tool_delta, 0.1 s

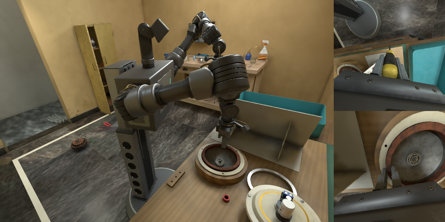R 250 558 631, 0 100 0, -50 -1 -87, 13. L 286 347 970, 0 100 0, 89 0 45, 29. Base. Camera 634, -3 48 88, 100 7 0

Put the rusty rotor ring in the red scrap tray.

R500501490506500500487 L500500500500500500471 B500500500
